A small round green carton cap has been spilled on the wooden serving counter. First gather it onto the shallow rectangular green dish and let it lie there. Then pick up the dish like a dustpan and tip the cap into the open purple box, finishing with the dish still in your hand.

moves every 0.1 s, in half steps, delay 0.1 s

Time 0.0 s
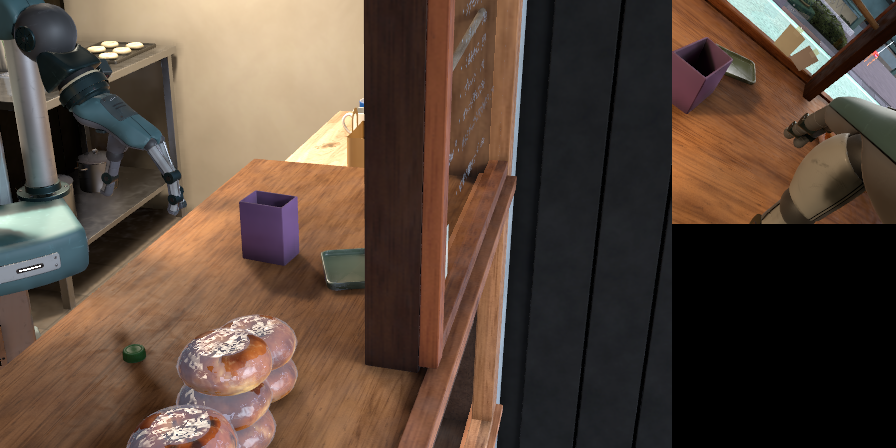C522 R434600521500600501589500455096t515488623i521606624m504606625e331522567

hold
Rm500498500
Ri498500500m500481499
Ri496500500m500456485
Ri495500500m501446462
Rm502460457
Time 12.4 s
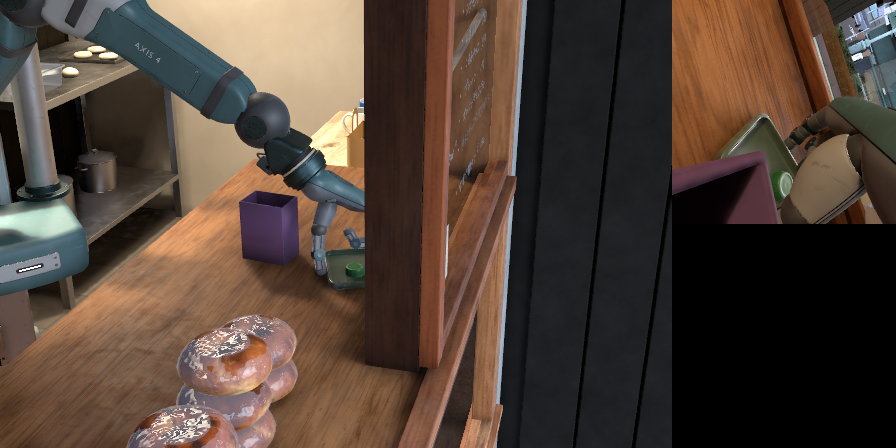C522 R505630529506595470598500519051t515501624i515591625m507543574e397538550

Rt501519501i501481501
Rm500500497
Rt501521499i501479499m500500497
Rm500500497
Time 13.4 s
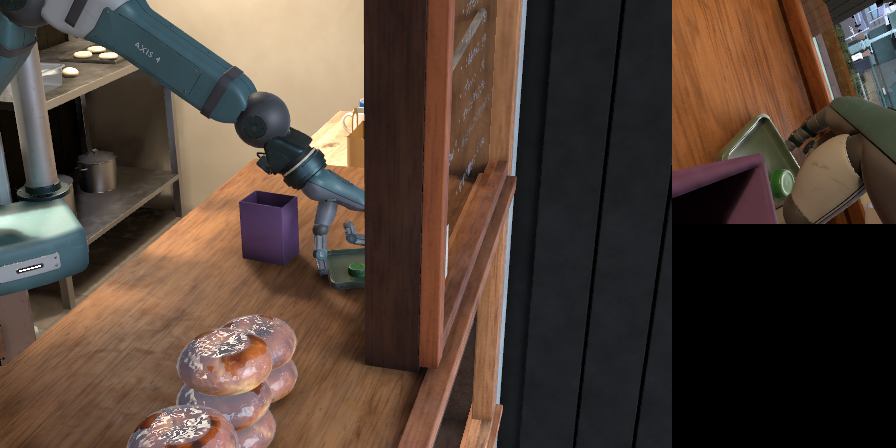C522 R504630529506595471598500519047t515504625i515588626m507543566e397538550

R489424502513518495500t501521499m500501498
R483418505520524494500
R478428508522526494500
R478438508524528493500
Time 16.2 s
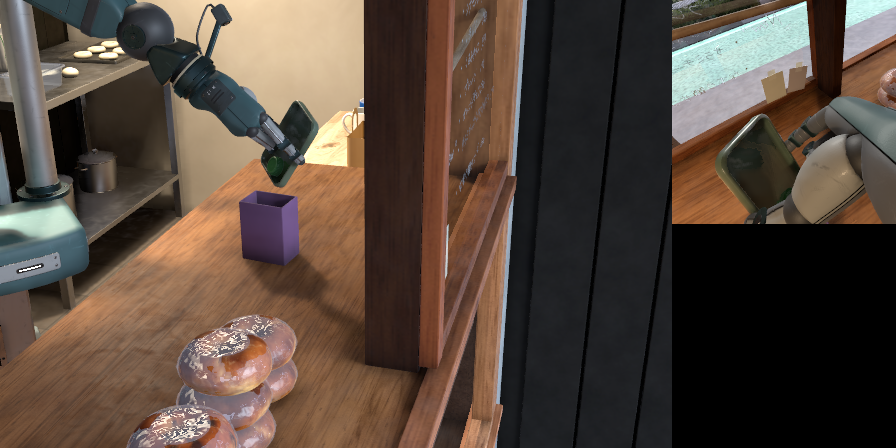C522 R481589541558566547543524413048t514504625i515588626m507545563e354521558

R491508504528524492500
R491510502526524491500
R493510503526522491500
R496510501524520493500
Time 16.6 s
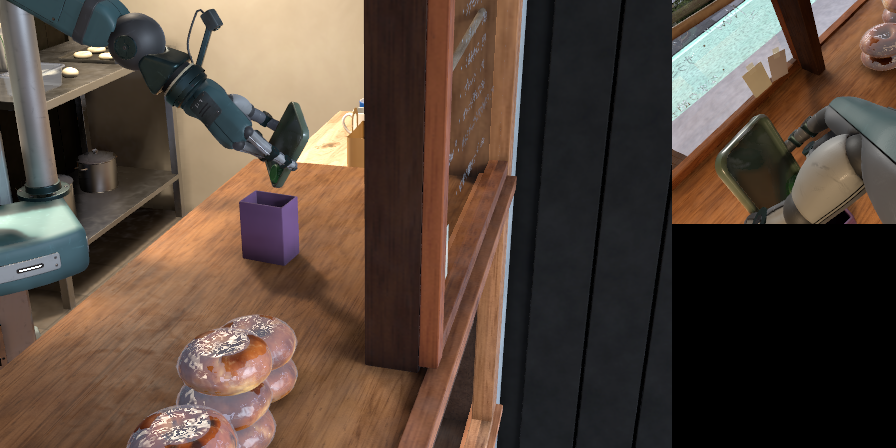C522 R480590542572551547527542413048t514504625i515588626m507545563e352520558

R498508500519516496500
R498508500513510497500
hold
R500500500502502500500
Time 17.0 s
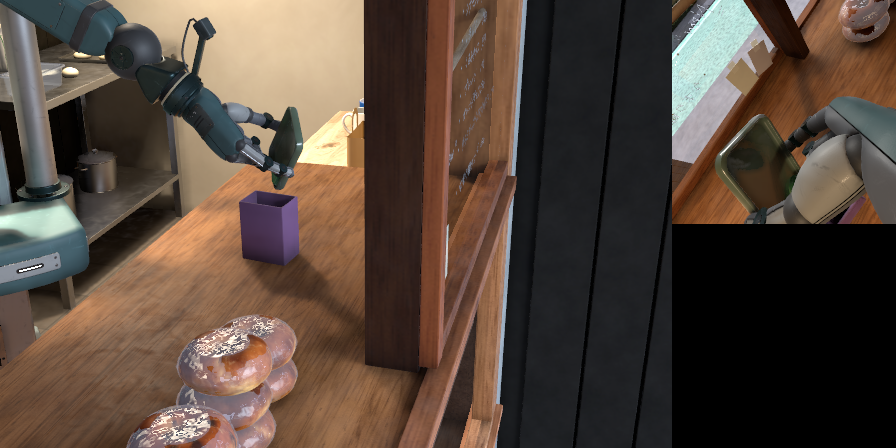C522 R479592542579541545519553417048t514504625i515588626m507545563e351520558

hold
R500498500500500500500
hold
hold
R498498500
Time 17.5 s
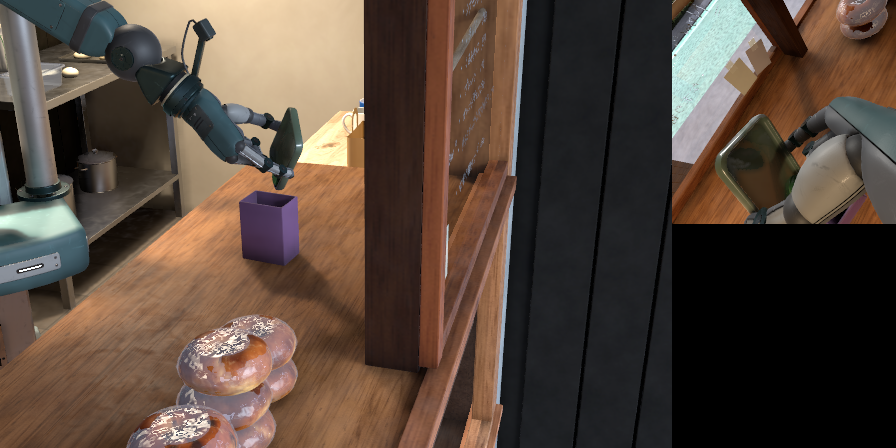C522 R479592542580541544518554418048t514504625i515588626m507545563e352520558

hold
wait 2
R496502499502504492500
R492504498505506485500
R488508498507510477500
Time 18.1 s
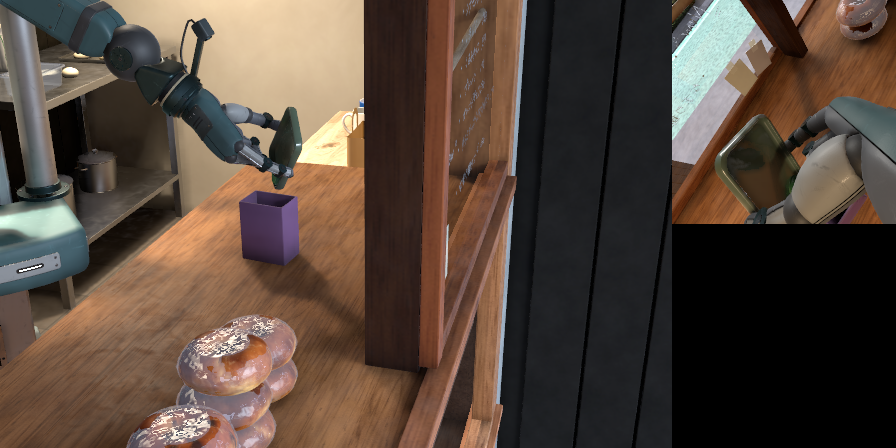C522 R479592542580541544518554418048t514504625i515588626m507545563e351520559

R487510495508510471500
R487510495509510469500
R486510497508508471500
R488510498508506473500t503521499
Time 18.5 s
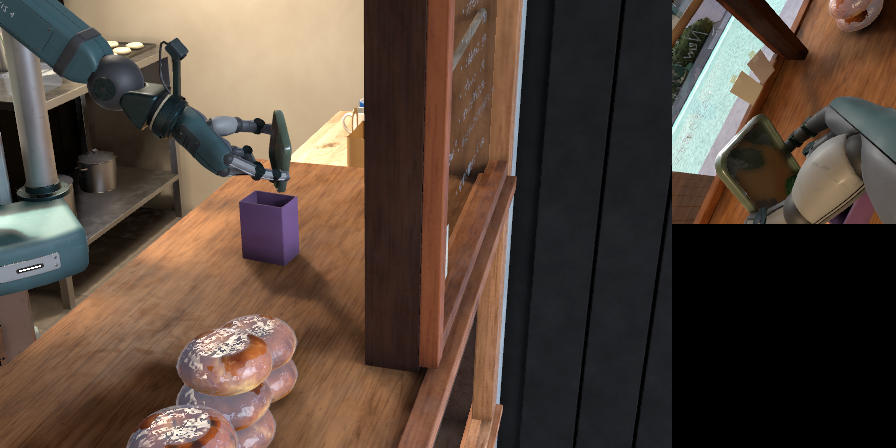C522 R477593541589520540523555420048t514504625i515588626m507545563e350520559

R488508498508506473500
R490508498508504473500
R490508498506504473500
R490508498505504475500
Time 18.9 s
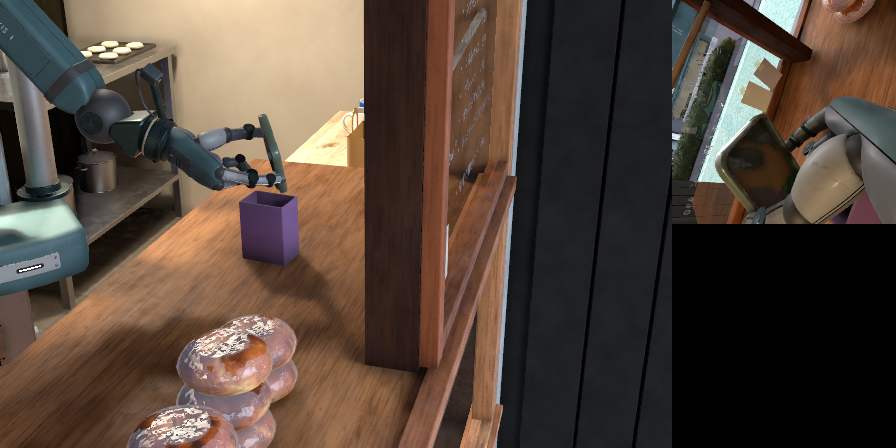C522 R475594540593500536531554421048t515504625i515589626m507545563e354521558

R492508498505502475500
R494508499505502477500
R494508499504502480500
hold
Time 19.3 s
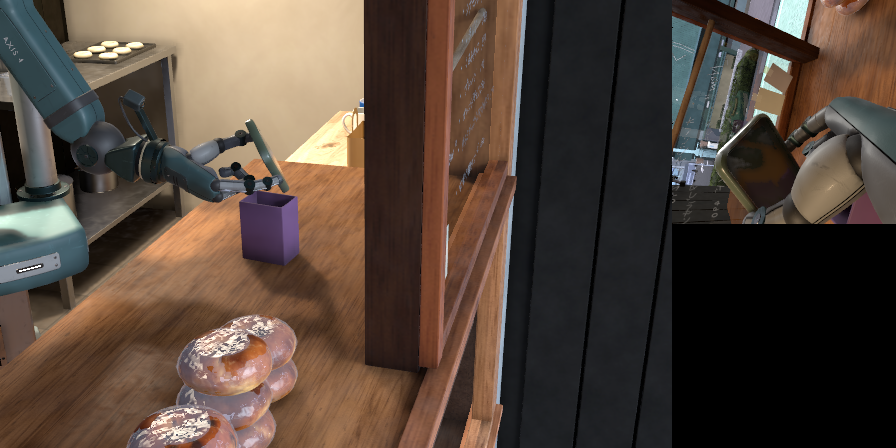C522 R473595540592483534538551423048t515504625i515589626m507545563e362522556

R498500502501500496500
hold
Rt500521499
hold
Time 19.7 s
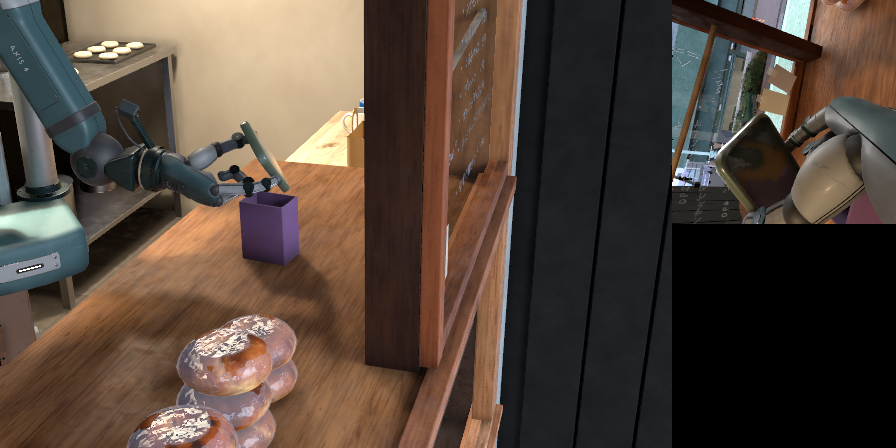C522 R472595540591477534541549423048t515504625i515589626m507545563e365523556

hold
hold
R500500498
hold
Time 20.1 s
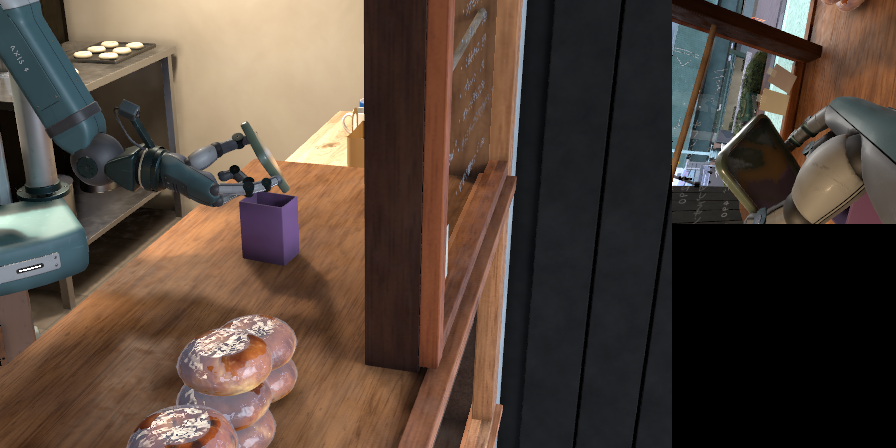C522 R473596540591477534541549423047t514504625i515589626m507545563e365523556

R500500500
hold
hold
R500498500491500504500
R500496498482498508500
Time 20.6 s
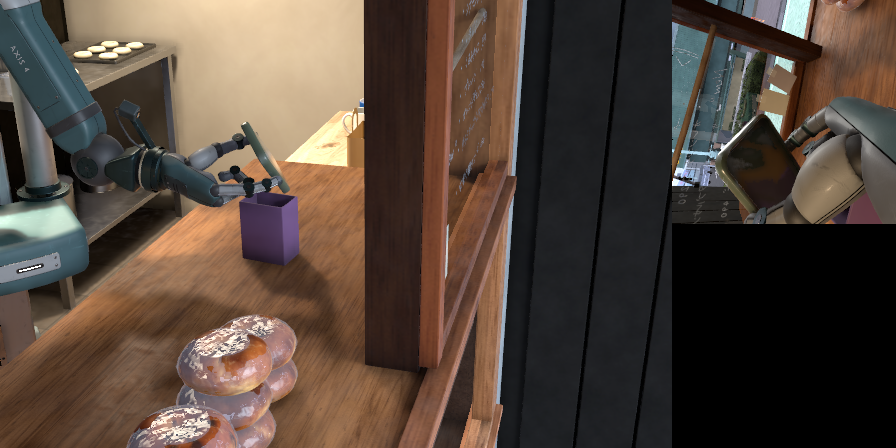C522 R473596540591477534541549423047t514504625i515589626m507545563e365523556

R499492496475498513500
R497492495470498516500
R497492495468496518500
R497494493465496519500
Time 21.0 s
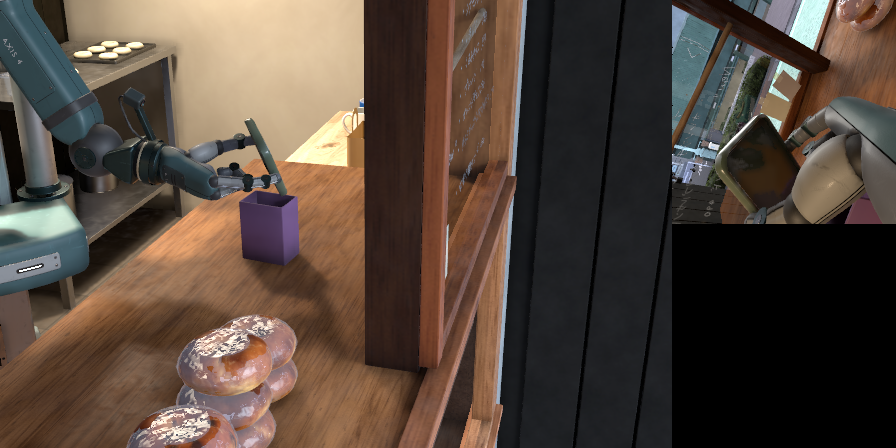C522 R473595539592491538538539416047t514504625i515589626m507545563e361522556

R498494491465496519500
R498494489467496520500
R498494489467494520500
R498494489468494518500
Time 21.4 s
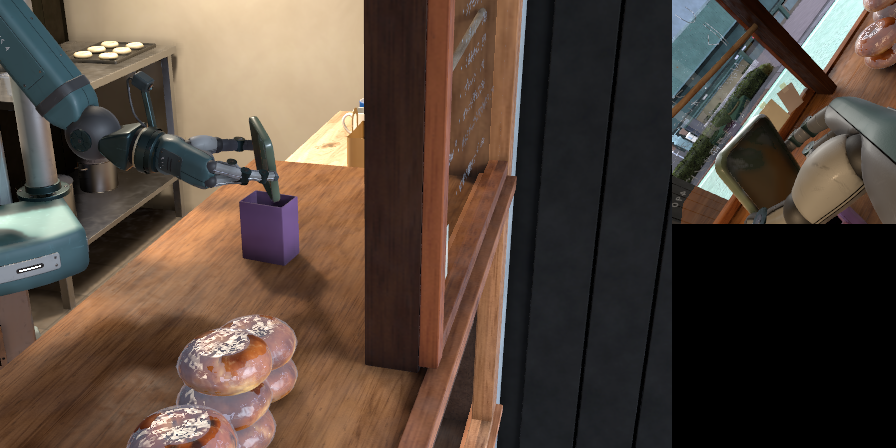C522 R472595538591514540537522410047t514504625i515589626m507545563e354521558

R499494487470494518500
R499494487469492520500
R499496487469492520500
R497496487469490520500t503521499
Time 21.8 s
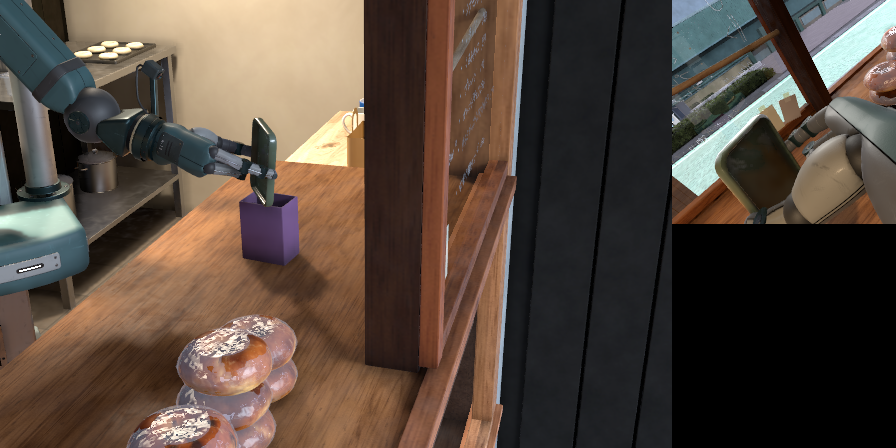C522 R472595536585536539539506408047t514504625i515589626m507545563e350520559

R499496485469490520500
R499496485469490520500
R499496484469488520500
R497498485469488520500
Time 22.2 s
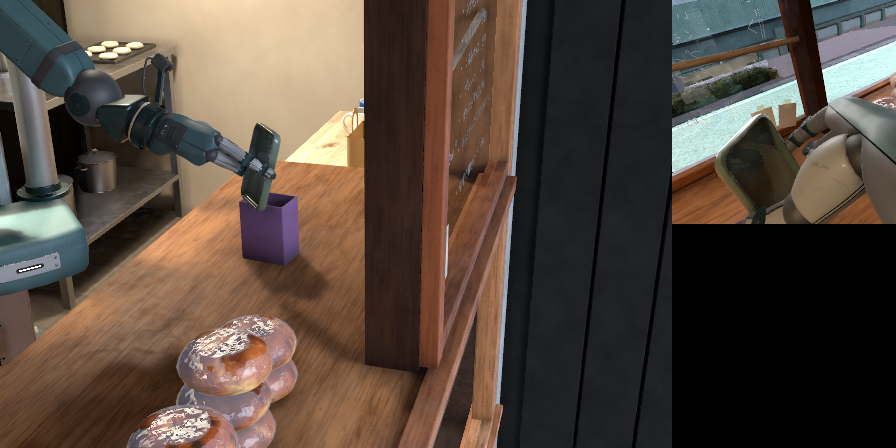C522 R471595533576556534546491412048t515504625i515589626m507545563e347520559

R497498485471488520500
R499500485471486520500
R499500485471486520500
R499500485471484520500
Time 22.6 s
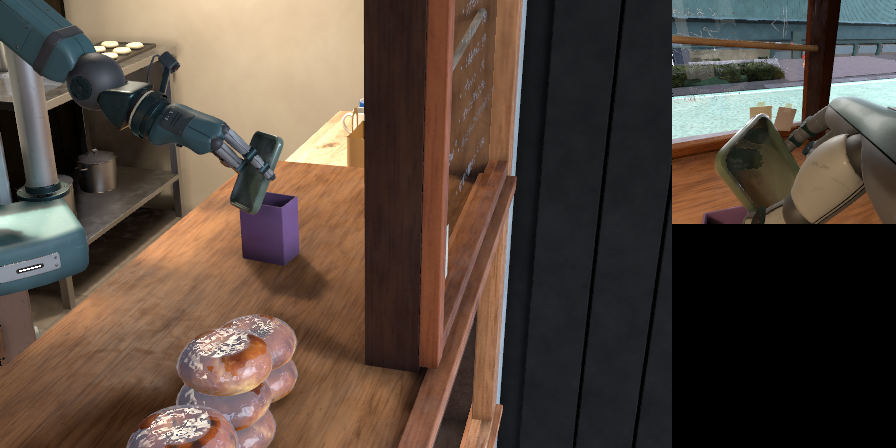C522 R470595530565571528555482419048t515504625i515589626m507545563e347520559

R499500485473484521500t500521499
R499500485474484519500
R499500485474482519500
R501500488473480521500
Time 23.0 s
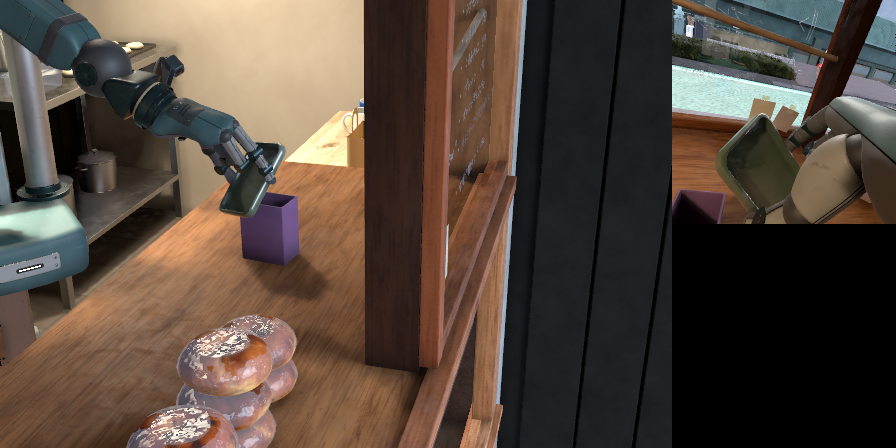C522 R470596526548586517569475432048t515504625i515589626m507545563e348520559

R501500488475480521500
R499502487475480519500
R498504489475480519500
R500502490477478520500
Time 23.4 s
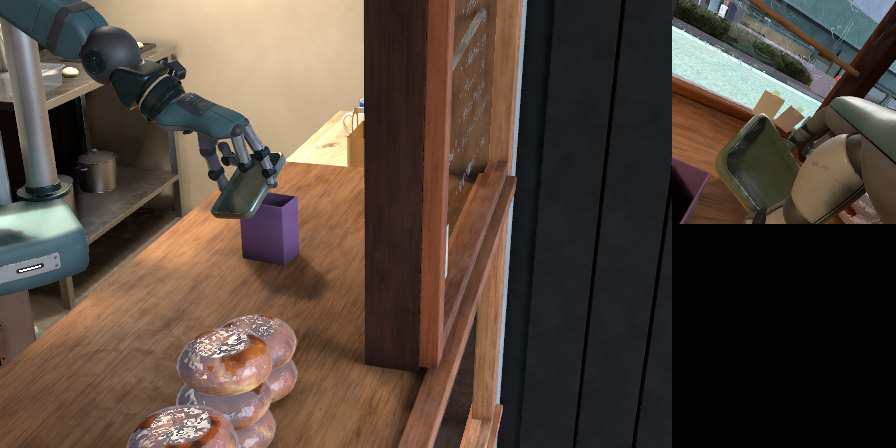C522 R469597523533594506582474448048t515504625i515589626m507545563e350520558

R500502492477478520500
R502504492477476520500
R501504494478476518500
R499502496478474518500
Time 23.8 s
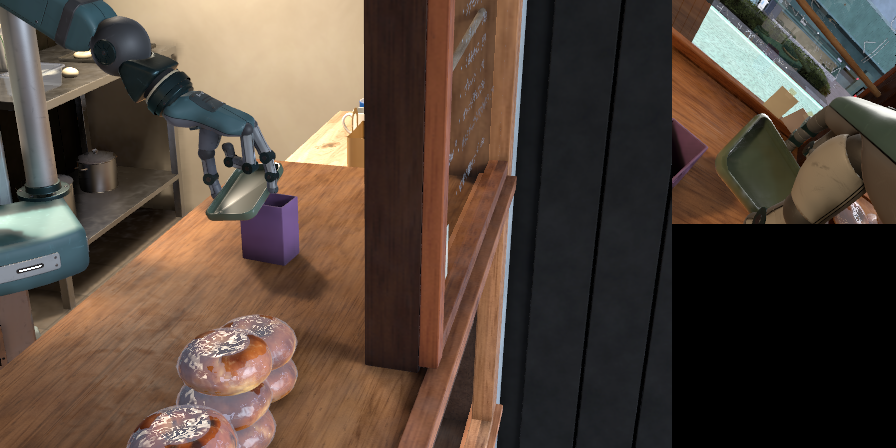C522 R469598520519598493592480467048t515504625i515589626m507545563e353521557

R499502496478474518500
R501504496480474518500
R502504498482474519500
R502504500482474517500
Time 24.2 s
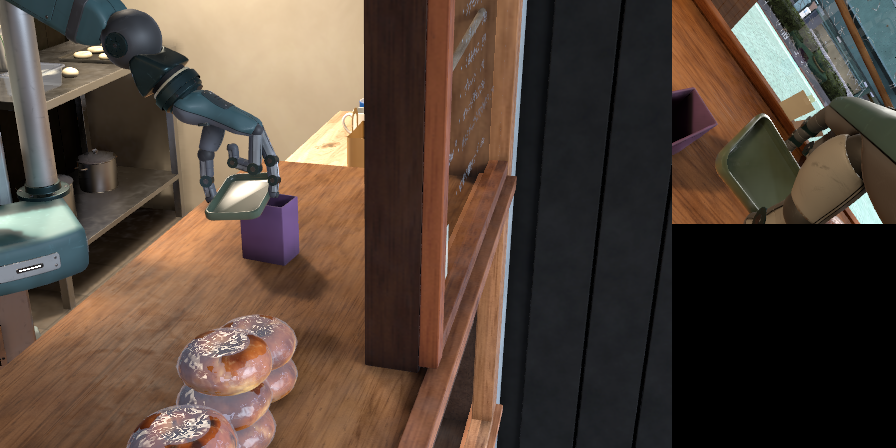C522 R468599519509598480599489488048t515504625i515589626m507545563e356521556

R500502502485478513500
R500500502490484510500
R500500500495490505500
hold
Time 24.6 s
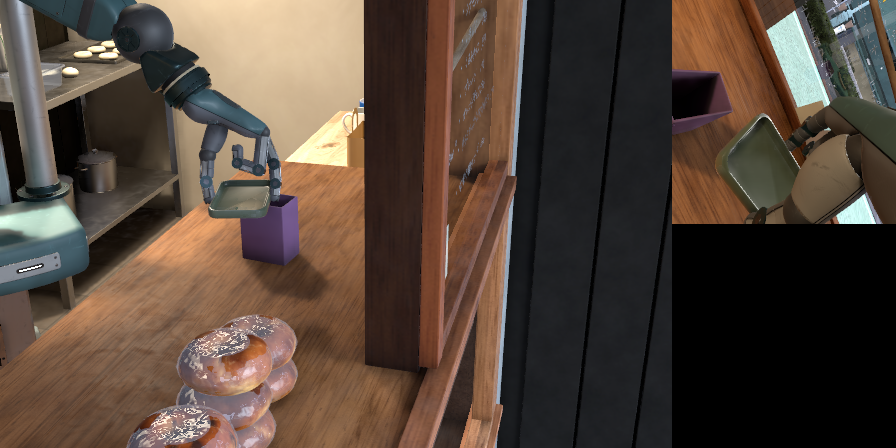C522 R468599518503596471600498504048t515504625i515589626m507545563e358521555

R500500500500500500500
hold
hold
hold
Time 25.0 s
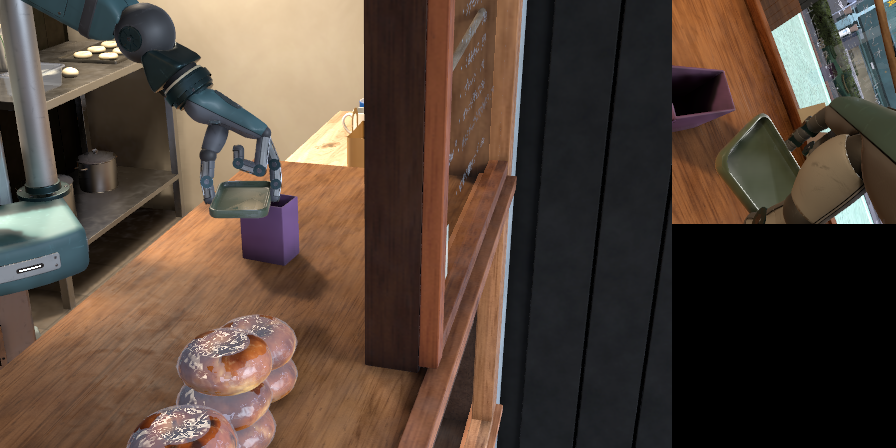C522 R468599518502595469600500506048t515504625i515589626m507545563e359521555

hold
hold
hold
hold
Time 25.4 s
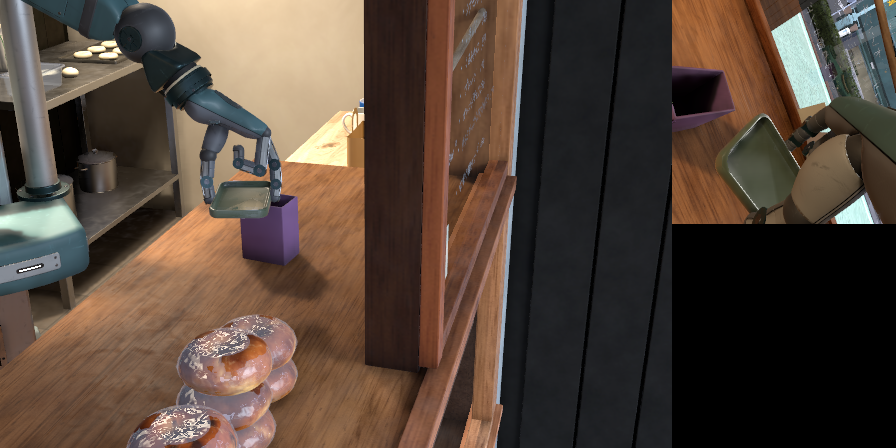C522 R468599518502595470600500506048t515504625i515589626m507545563e359521555

done
